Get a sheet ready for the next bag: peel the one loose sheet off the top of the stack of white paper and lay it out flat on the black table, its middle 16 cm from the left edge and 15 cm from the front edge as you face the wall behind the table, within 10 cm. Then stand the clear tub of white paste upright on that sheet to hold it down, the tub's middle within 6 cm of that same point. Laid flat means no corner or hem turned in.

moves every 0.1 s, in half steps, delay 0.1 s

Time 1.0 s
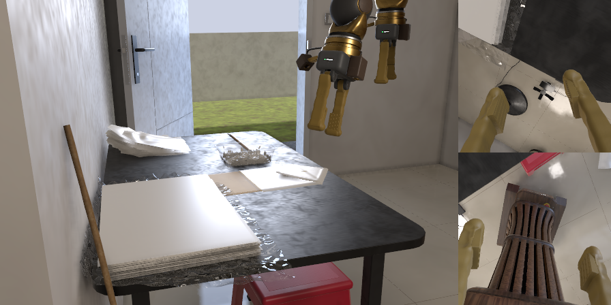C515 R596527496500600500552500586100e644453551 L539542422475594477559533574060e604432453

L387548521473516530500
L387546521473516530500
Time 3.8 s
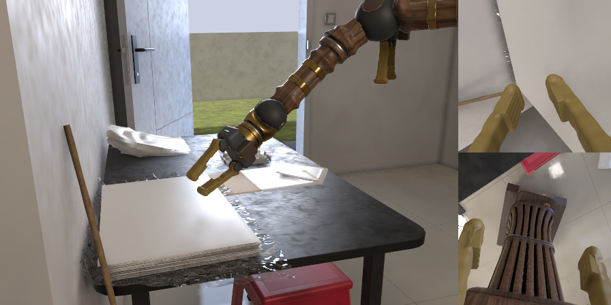C515 R596527496500600500552500586100e644453551 L482571434428552453543586529026e582490463

hold
L504504498499502502500
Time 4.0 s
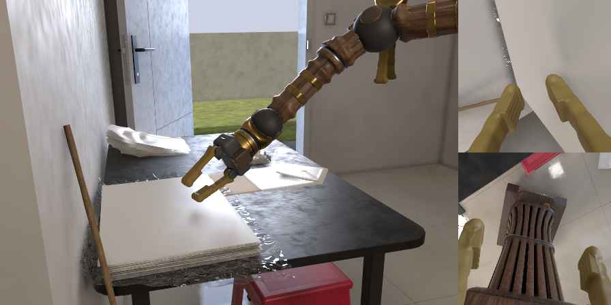C515 R596527496500600500552500586100e644453551 L479573435427549453541587527026e581496461

hold
hold
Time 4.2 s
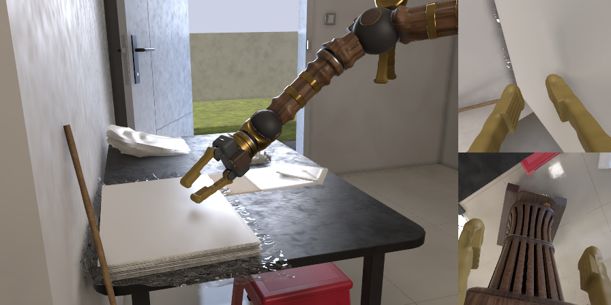C515 R596527496500600500552500586100e644453551 L479574435427549452541587527026e581497460

hold
hold
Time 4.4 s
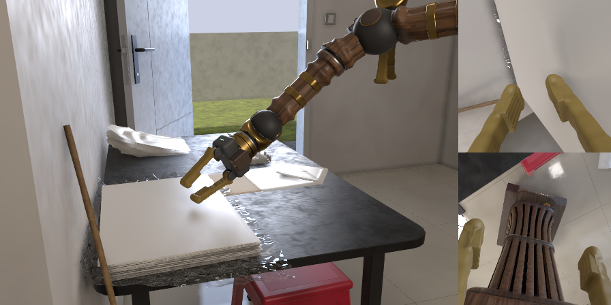C515 R596527496500600500552500586100e644453551 L479574435427549452541587527026e581497460

hold
hold
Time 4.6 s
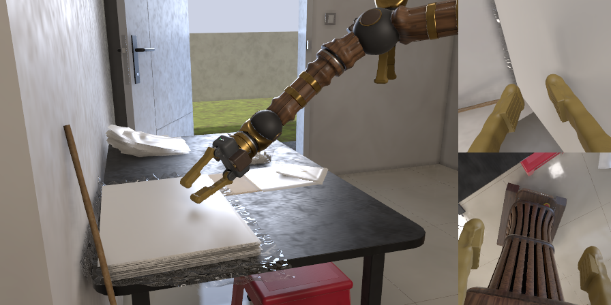C515 R596527496500600500552500586100e644453551 L479574435427549452541587527026e581497460

L508498499
hold
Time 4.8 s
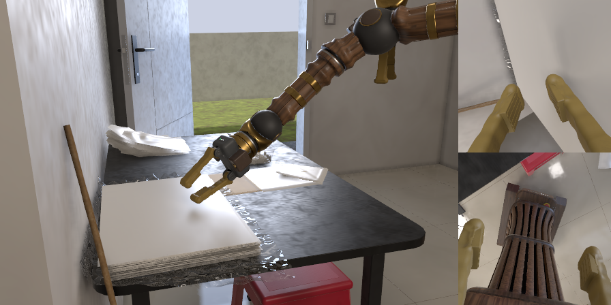C515 R596527496500600500552500586100e644453551 L479574435427549452541587527026e581497460

hold
hold
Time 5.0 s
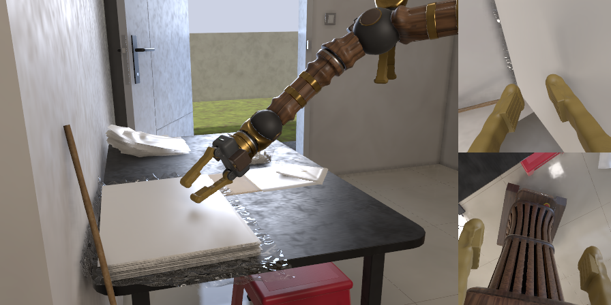C515 R596527496500600500552500586100e644453551 L479574435427549452541587527026e581497460

hold
Le481512466
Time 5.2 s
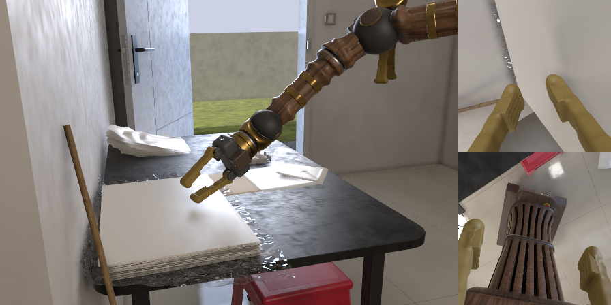C515 R596527496500600500552500586100e644453551 L479574435427549452541587527026e581497460

L510498498e469506456
Le465500448
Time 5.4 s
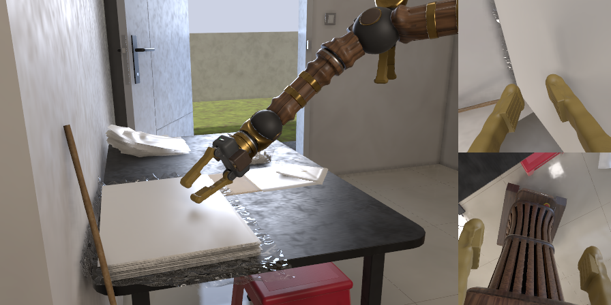C515 R596527496500600500552500586100e644453551 L479574435427549452541587527026e580497460

Le465502445
Le468506445
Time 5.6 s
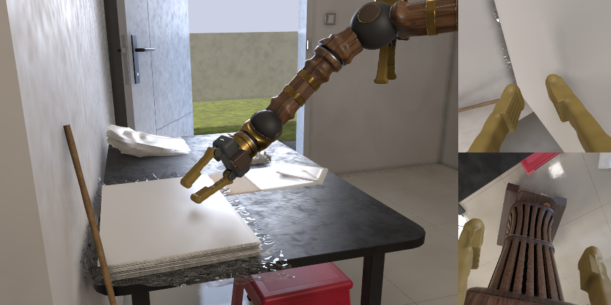C515 R596527496500600500552500586100e644453551 L479574435427549452541587526026e578494457

Le468508441
L508500499e471522448
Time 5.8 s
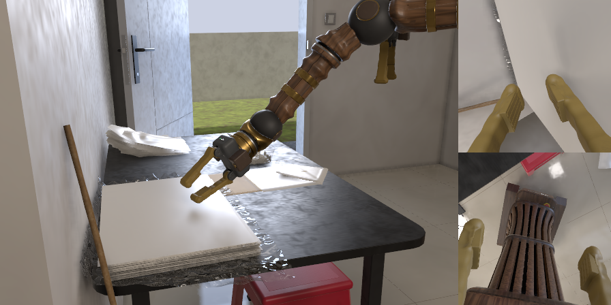C515 R596527496500600500552500586100e644453551 L479574435427549452541587526026e576492454

L507502498e479532459
L508508499
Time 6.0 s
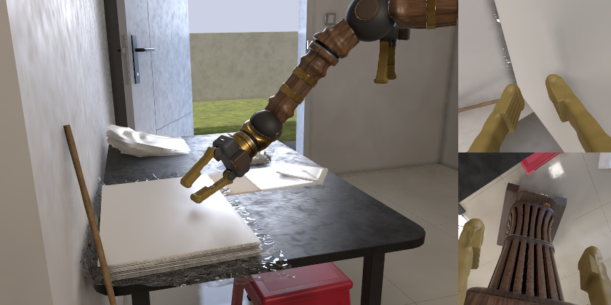C515 R596527496500600500552500586100e644453551 L479574435427549452541587527026e574490450

L510512500
L510512500
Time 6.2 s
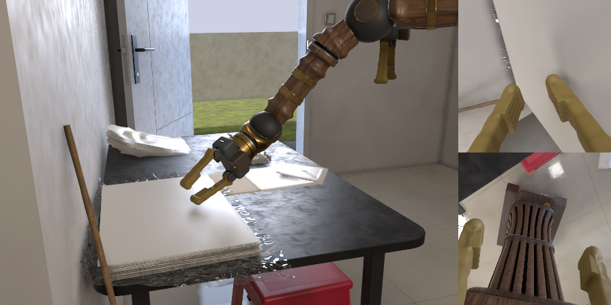C515 R596527496500600500552500586100e644453551 L479575435427549452541587527026e573491449

L510512498
L510510498
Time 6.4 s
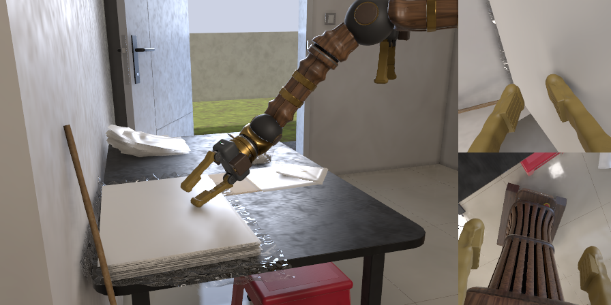C515 R596527496500600500552500586100e644453551 L479576435427549452541587526026e573492449

R503500500 L508496499
R503500500
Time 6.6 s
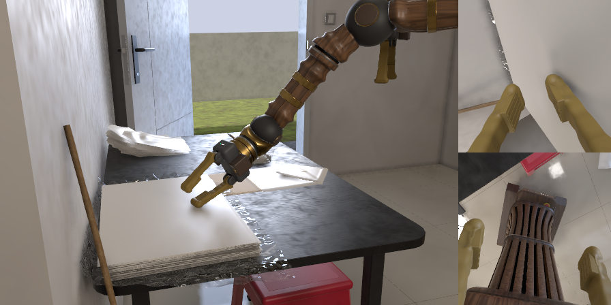C515 R596527496500600500552500586100e644453551 L479576435427549452541587527025e573493449

hold
hold
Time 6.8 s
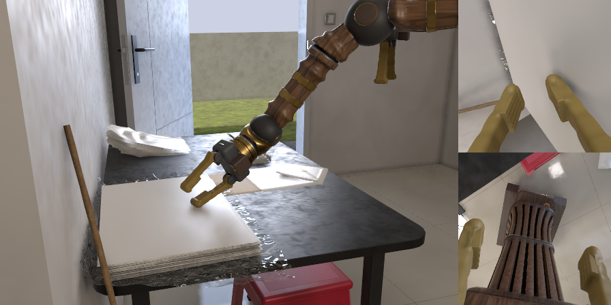C515 R596527496500600500552500586100e644453551 L479576435427549453541587527026e573492449

hold
hold
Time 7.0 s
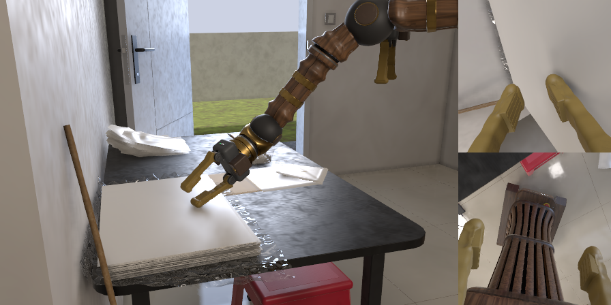C515 R596527496500600500552500586100e645453551 L479576435427549453541587527026e573492449

L513500497
L520502498
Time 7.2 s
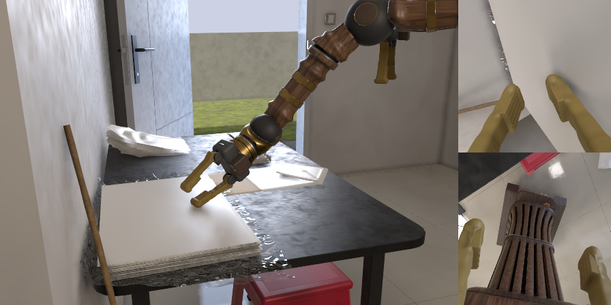C515 R596527496500600500552500586100e645453551 L479576435427549453541587527026e573492449

L538504500
L558502501
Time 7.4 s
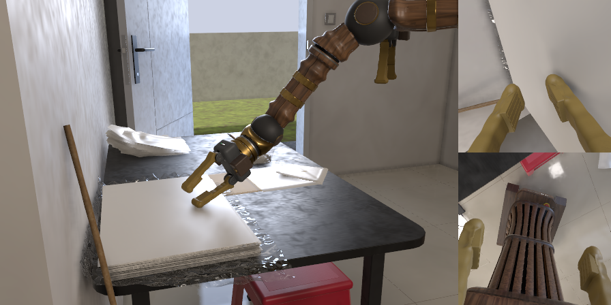C515 R596527496500600500552500586100e645453551 L480576434427549453541587526025e573492449

L577502501
L578500499
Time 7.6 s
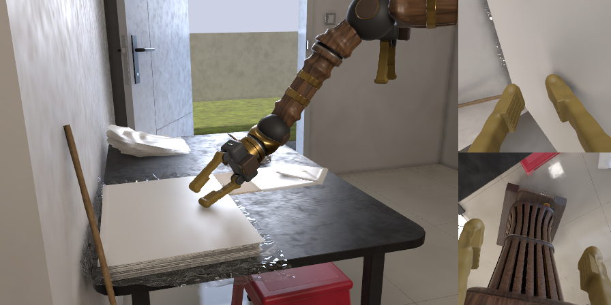C515 R596527496500600500552500586100e645453551 L485576435427549453541587526025e575490452

L560494500
L542486499500500500500
